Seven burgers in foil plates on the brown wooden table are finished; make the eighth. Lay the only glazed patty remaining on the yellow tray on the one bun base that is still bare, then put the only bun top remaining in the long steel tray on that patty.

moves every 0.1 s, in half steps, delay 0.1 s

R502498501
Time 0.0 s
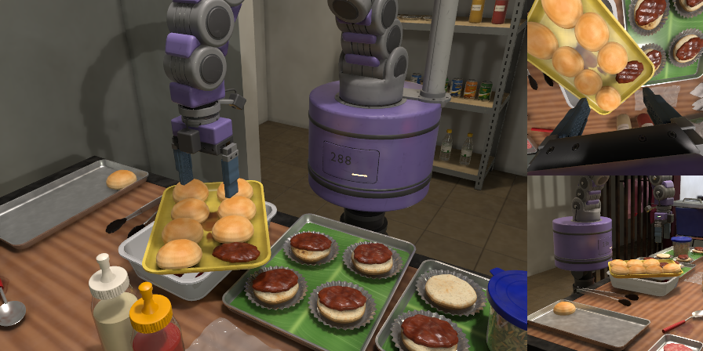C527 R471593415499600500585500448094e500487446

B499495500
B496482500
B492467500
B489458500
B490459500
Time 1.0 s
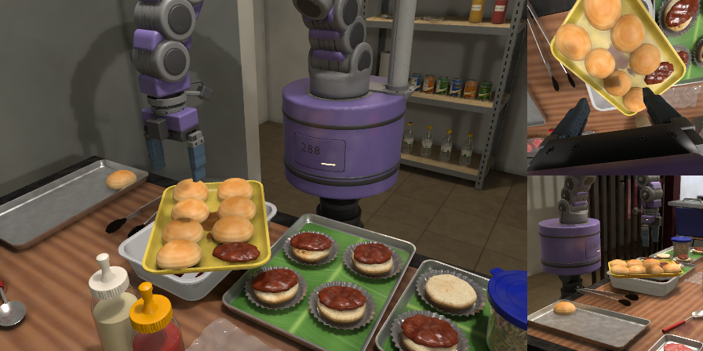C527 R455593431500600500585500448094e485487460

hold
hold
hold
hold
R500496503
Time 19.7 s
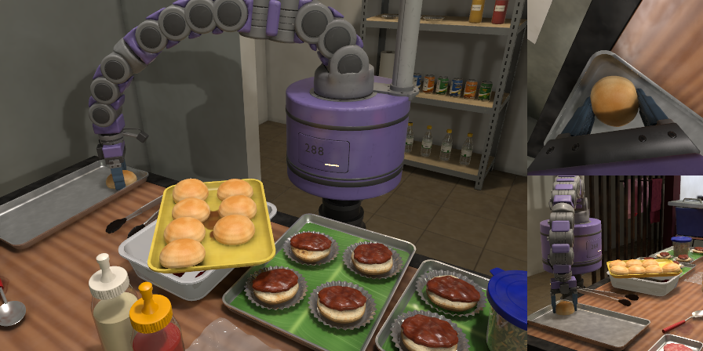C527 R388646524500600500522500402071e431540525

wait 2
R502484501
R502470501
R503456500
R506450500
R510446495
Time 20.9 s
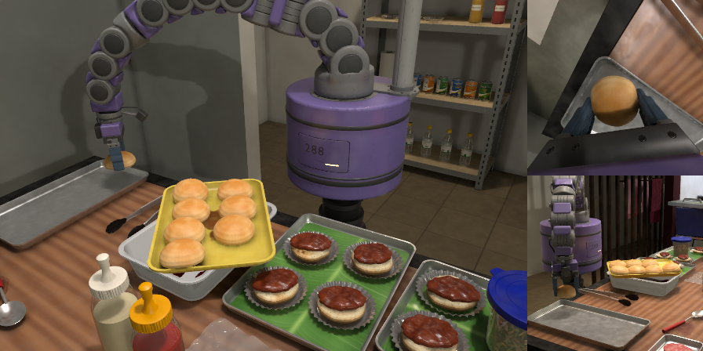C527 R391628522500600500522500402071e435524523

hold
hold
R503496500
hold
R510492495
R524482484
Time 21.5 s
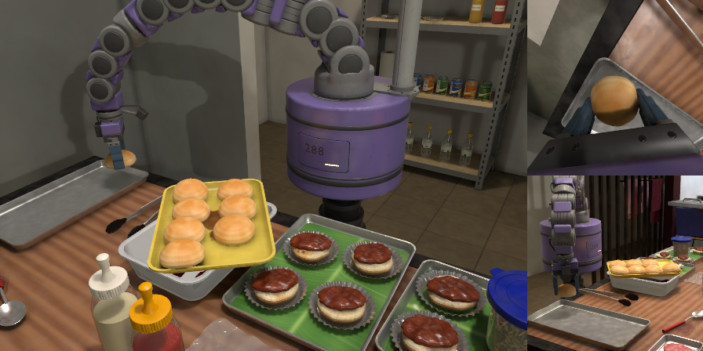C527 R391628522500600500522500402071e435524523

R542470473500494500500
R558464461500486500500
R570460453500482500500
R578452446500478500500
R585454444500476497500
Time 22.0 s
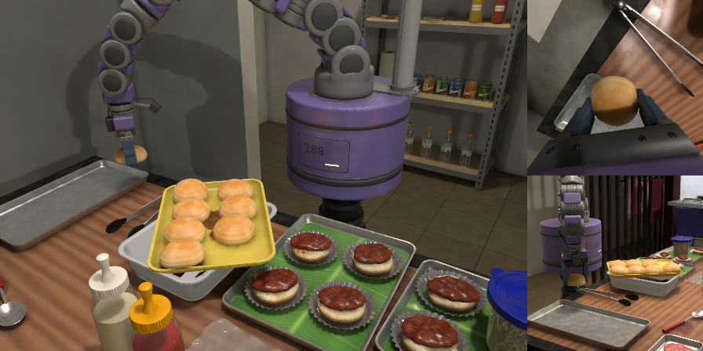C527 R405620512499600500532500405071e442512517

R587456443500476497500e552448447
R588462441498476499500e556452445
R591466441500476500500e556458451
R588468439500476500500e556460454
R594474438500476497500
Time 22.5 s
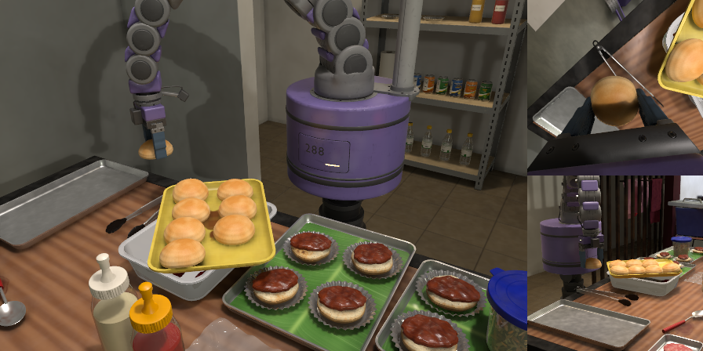C527 R428610496499600500552501414071e458497503

R592478440500476497500
R592484440500476497500
R595488440500476497500
R595490440498476499500
R595494440498476499500
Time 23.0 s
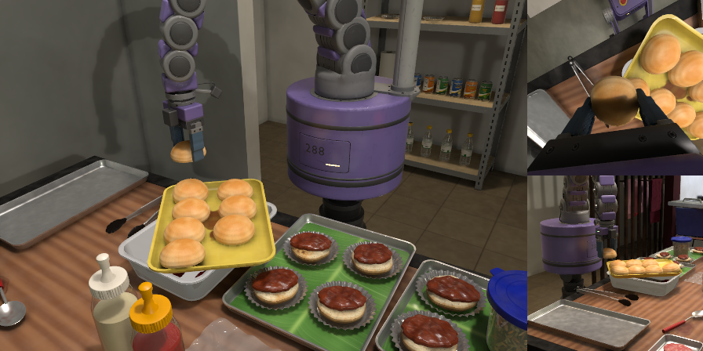C527 R455606478499600500571500429071e478488487

R594496438500476500500
R595498440501476498500
R597498441500476497500
R592498440498476499500
R595498440498476499500
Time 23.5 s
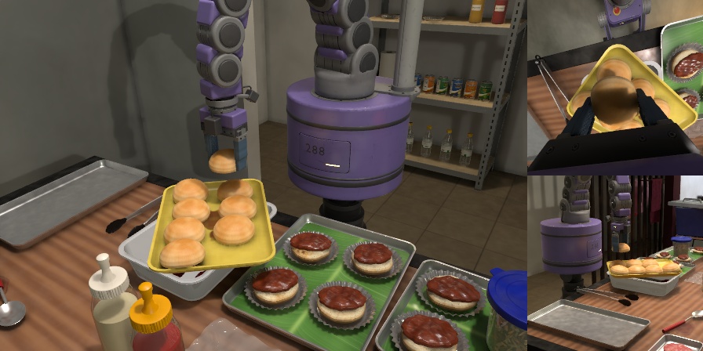C527 R477605463499600500583501445071e492486476

R597498441500478497500
R595498440500476497500
R594496438500476500500
R592496440500476500500
R594498441498476499500
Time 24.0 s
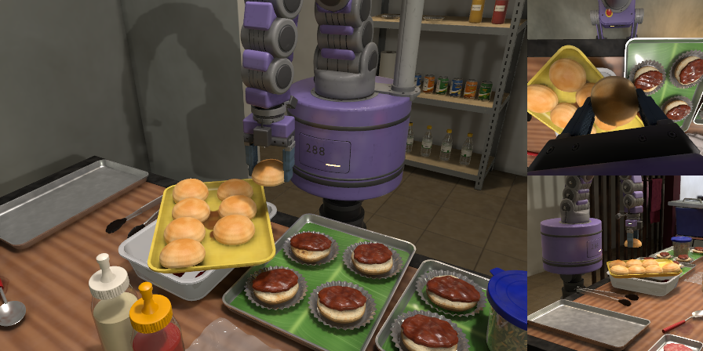C527 R505606445499600501594501466071e517485459

R592498440498476499500
R594498438498476499500
R594500441500476497500
R592504443500476497500
R592506440498476499500
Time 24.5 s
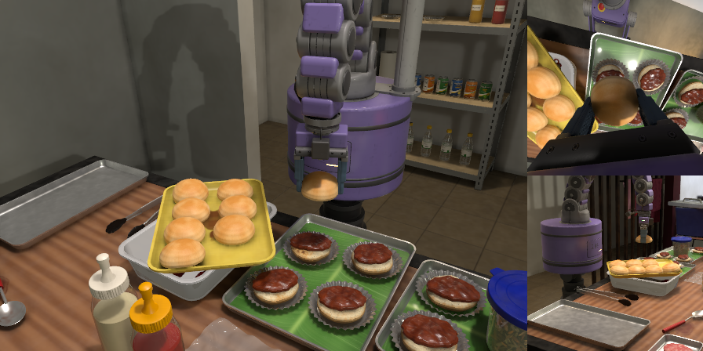C527 R527606431499600501599501486071e534486450

R592506440498476499500
R592508443498476499500
R593510445500476497500
R592512443500476497500
R591516441498476499500e576532465
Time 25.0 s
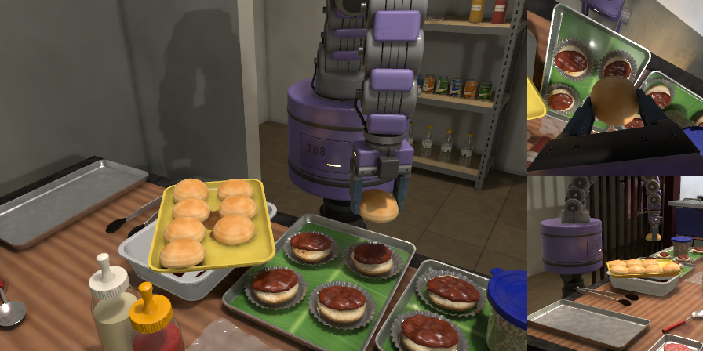C527 R552609415499600500600501508071e555491440

R591518444498476499500
R593518445498482499500
R591520444
R579530452
R559544466
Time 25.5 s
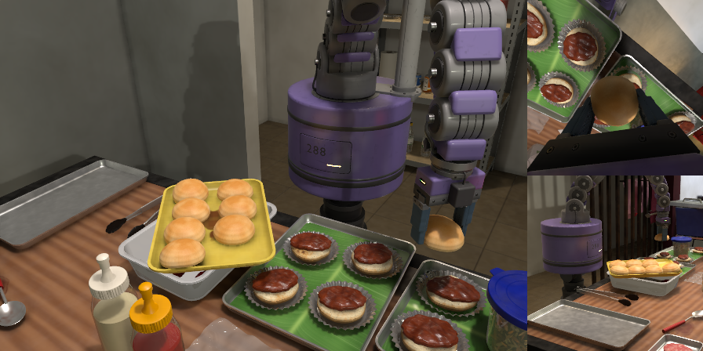C527 R578615398499600500598501522071e577502430

R533550481
R514542491
R503530500
hold
hold
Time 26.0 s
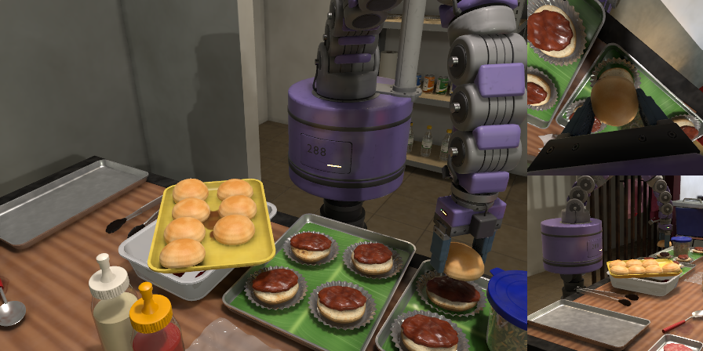C527 R582626395500600500598500522071e580511426

R500496503
hold
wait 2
R496496505
hold
hold
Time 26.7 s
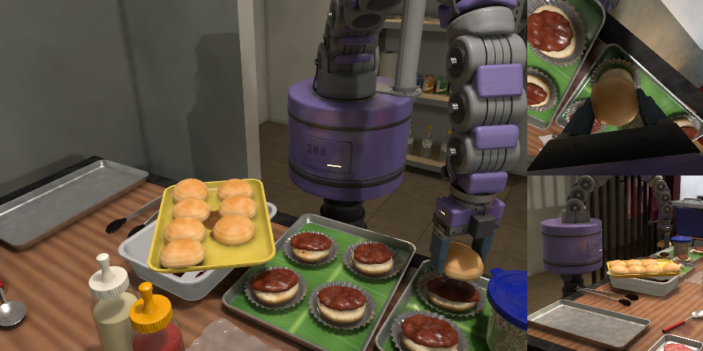C527 R582626395500600500598500522071e580511426

hold
R499508502
R499522502
R499532502
R500534503
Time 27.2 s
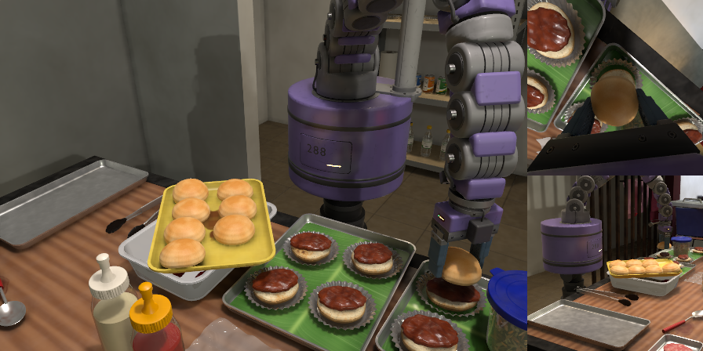C527 R582629395500600500598500522071e580513425

R499530504
R497520503500500500523
R497508503
hold
R500496503
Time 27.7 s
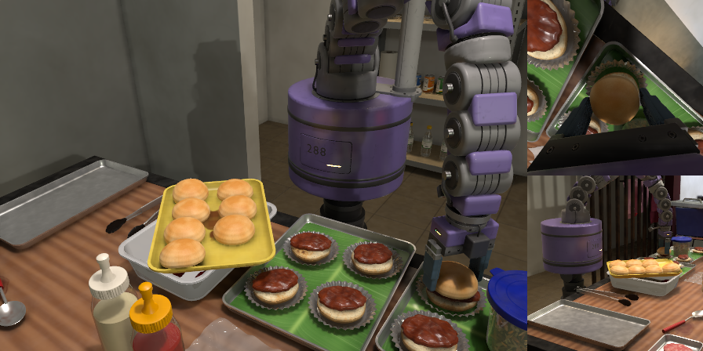C527 R582635395500600500598500522092e580519423

hold
hold
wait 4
R500478503
R500458503
R499436504
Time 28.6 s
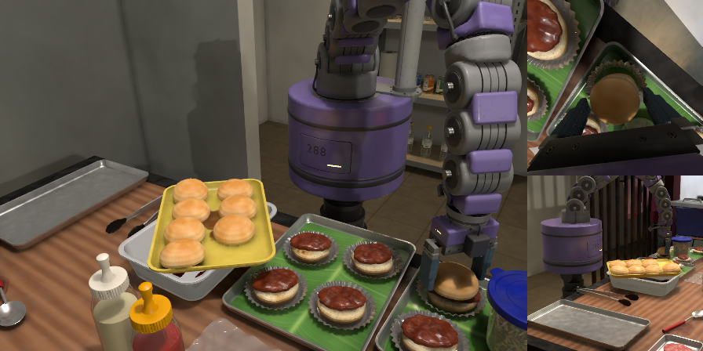C527 R582633395500600500598500522094e580515424

R498422509
R493412529
R491410553
R489422565
R489438565
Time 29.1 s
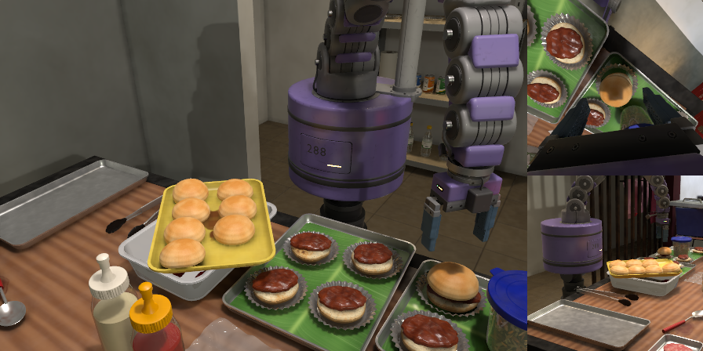C527 R581614401500600499598500522094e579499433

R489454552
R493468539
R494482522
hold
R499498504
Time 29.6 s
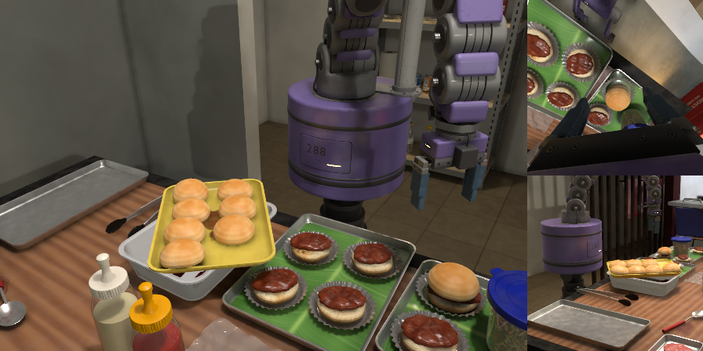C527 R579603413500600500598500522094e578488444

hold
hold
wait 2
R497498503
hold
hold
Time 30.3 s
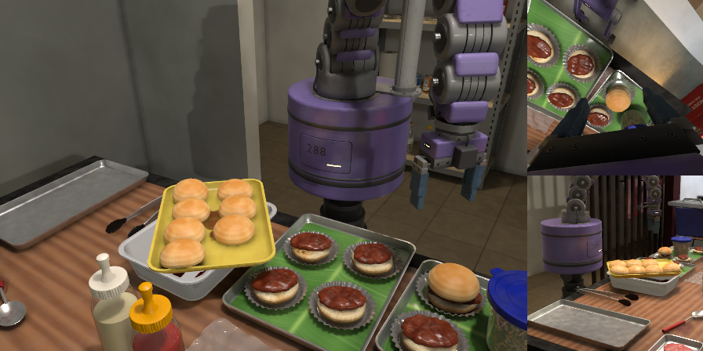C527 R579603413500600500598500522094e578488443

hold
hold
R500498503
hold
hold
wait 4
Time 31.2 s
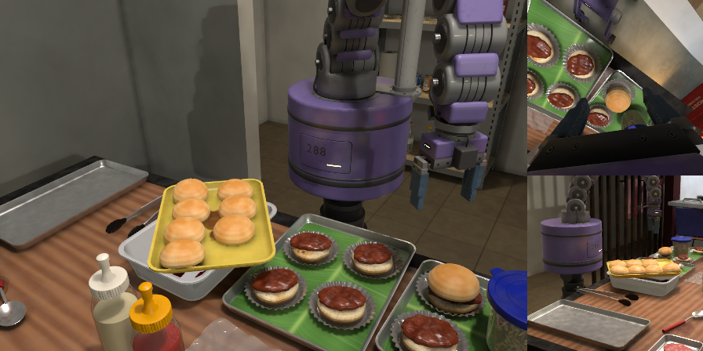C527 R579603413500600500598500522094e578489443

hold
hold
hold
hold
hold
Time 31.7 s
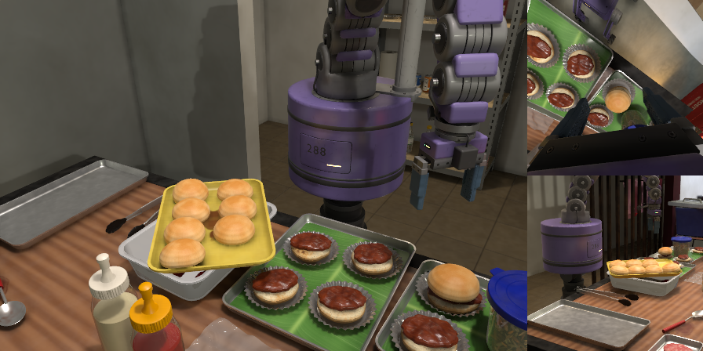C527 R579603413500600500598500522094e578489443

hold
hold
hold
hold
hold
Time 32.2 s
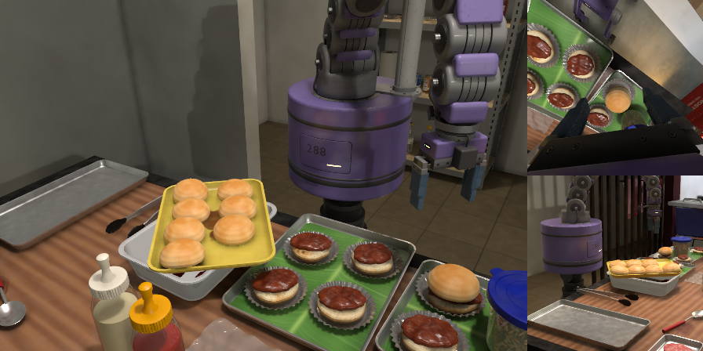C527 R579603413500600500598500522094e578489443

done
